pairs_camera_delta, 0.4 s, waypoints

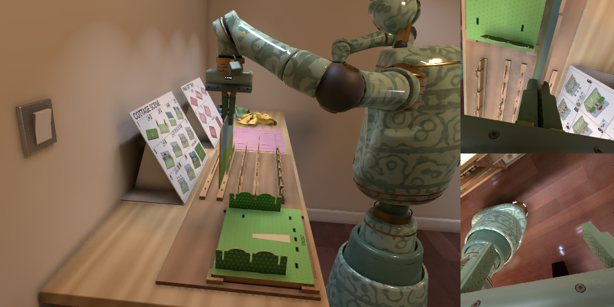R 477 -259 1523, -3 95 32, 39 -28 88, 110. L -5 -85 841, -4 94 33, -99 -7 9, 3. Base. Camera 461, 3 -95 -32

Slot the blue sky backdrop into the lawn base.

R: position x=+0 y=+0 z=+0 rotation rx=+0.1 ry=+0.0 rz=+0.0 | L: position x=+10 y=+47 z=-102 rotation rx=-0.2 ry=+0.0 rz=-0.1 grip=-2 | base forward=+0 left=+0 turn_left=+0.0
